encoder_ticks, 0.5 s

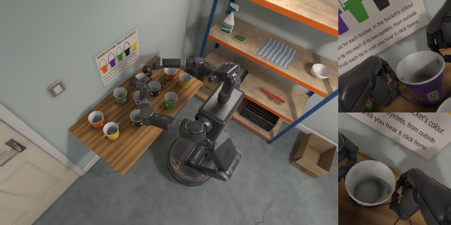R joints 75 20 -79 56 53 -53 52, 691 -117 872, 1 18 -98, 100 -9 0, 0, tips 16 36 106, 19 55 108, 7 45 62, -11 43 56, -22 42 51. L joints 77 14 -95 60 22 -35 85, 706 12 875, 35 -23 -91, -92 5 -38, 0, tips 18 -36 106, 19 -55 108, 7 -45 63, -10 -43 56, -22 -42 51. Torso joints 299. Base. Camera -79 730 2143, 26 -45 -85, -80 -60 7
2905,2271,1153,2685,2648,1446,2641,0,16,36,106,19,55,108,7,45,62,-11,43,56,-22,42,51,2922,2206,963,2736,2301,1654,3017,0,18,-36,106,19,-55,108,7,-45,63,-10,-43,56,-22,-42,51,299,0,0,2048

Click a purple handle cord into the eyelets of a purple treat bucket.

2913,2267,1136,2684,2658,1454,2648,0,19,54,95,22,38,96,7,45,62,-11,43,56,-22,42,51,2922,2203,964,2739,2300,1653,3018,0,20,-54,95,23,-38,96,7,-45,62,-10,-43,56,-21,-42,51,299,0,0,2048
